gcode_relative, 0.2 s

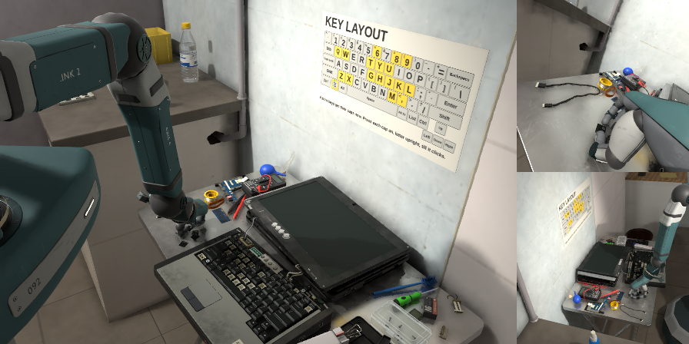R 162 558 -5, -23 18 -96, 55 83 3, 7, tips 18 31 105, 18 62 107, 7 44 67. Base. Camera 387 -313 695, -4 86 -51, 100 5 0

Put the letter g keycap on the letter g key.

G91 G1 X0.0 Y0.0 Z0.0 A0.0 B0.0 C0.0 S13.8
M100 (thumb) -0.5 -1.0 -0.1
M100 (index) -0.5 1.1 0.0
